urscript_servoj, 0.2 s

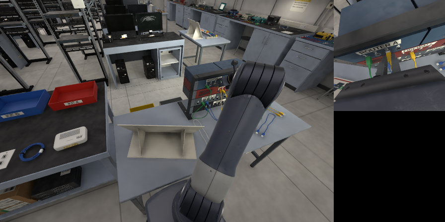R joints 51 40 66 44 51 -72, 549 -409 302, 71 -1 -71, -1 -100 1, 13. Torso joints 525. Base. Head -20 45. Camera 16 124 753, 66 -24 -71, -34 -94 0
servoj([0.8855, 0.6923, 1.1503, 0.7658, 0.8905, -1.2517])
rq_move(224)
set_torso([0.525])
set_base([0.000, 0.000, 0.0000])
set_head([-0.3507, 0.7855])

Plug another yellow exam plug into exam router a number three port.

servoj([0.8744, 0.7043, 1.1341, 0.7667, 0.8829, -1.2433])
rq_move(254)
set_base([0.000, 0.000, 0.0003])
